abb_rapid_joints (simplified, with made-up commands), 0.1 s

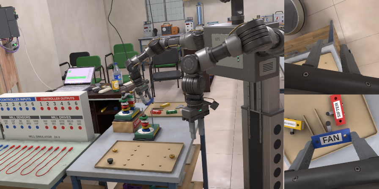R joints 74 80 -111 61 -75 24 -50, 248 -700 95, -24 24 -94, 86 49 -10, 75. L joints 107 28 -122 97 -65 12 76, 550 249 228, 0 0 -100, 99 16 0, 36. Torso joints 832. Base. Camera 1254 1171 746, -44 -85 -27, -87 49 -12
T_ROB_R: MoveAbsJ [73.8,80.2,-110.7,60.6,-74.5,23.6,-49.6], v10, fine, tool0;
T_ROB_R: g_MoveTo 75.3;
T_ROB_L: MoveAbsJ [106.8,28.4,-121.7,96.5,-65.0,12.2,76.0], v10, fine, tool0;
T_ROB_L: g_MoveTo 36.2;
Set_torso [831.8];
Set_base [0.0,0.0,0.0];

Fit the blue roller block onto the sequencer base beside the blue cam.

T_ROB_R: MoveAbsJ [75.3,80.5,-105.9,70.4,-77.1,19.9,-32.6], v400, fine, tool0;
T_ROB_R: g_MoveTo 58.0;
